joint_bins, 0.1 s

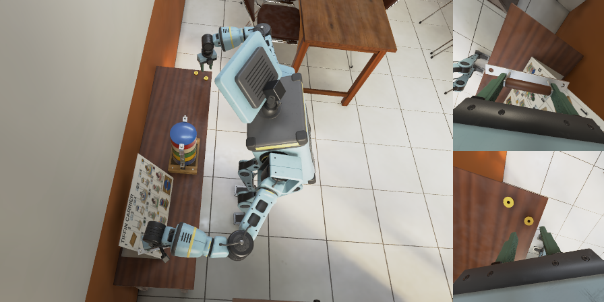R joints 126 88 -118 95 89 -74 -113, 392 -577 104, 0 0 -100, -87 -50 0, 46. L joints 121 69 -94 79 92 -93 -63, 511 531 228, 0 0 -100, 95 30 0, 88. Torso joints 431. Base. Camera 354 791 1586, -7 -47 -88, -99 -4 10

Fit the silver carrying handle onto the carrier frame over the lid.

128 128 128 128 128 128 128 106 129 130 131 145 129 125 153 185 128 128 128 128
